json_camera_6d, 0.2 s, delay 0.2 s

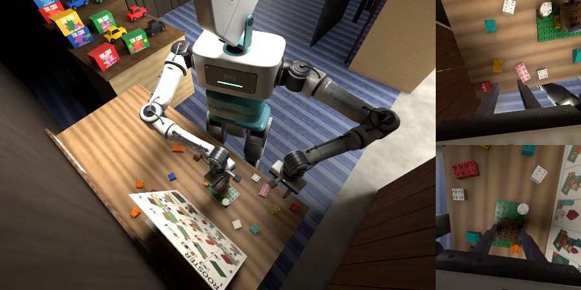R 14 184 933, 5 54 84, -73 59 -34, 63. L 262 194 879, 5 54 84, -68 -60 42, 52. Base. Camera 938, -4 -54 -84
{"right": {"position": [0.014, 0.184, 0.933], "rotation": [0.679, 0.600, -0.424, -0.733, 0.589, -0.341], "gripper": 0.063}, "left": {"position": [0.262, 0.194, 0.879], "rotation": [-0.736, 0.587, -0.338, -0.676, -0.603, 0.424], "gripper": 0.052}, "base": [0.000, 0.000, 0.000]}

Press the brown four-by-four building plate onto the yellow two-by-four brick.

{"right": {"position": [0.013, 0.193, 0.948], "rotation": [0.685, 0.594, -0.421, -0.727, 0.594, -0.344], "gripper": 0.053}, "left": {"position": [0.262, 0.194, 0.879], "rotation": [-0.736, 0.587, -0.338, -0.676, -0.603, 0.424], "gripper": 0.052}, "base": [0.000, 0.000, 0.000]}
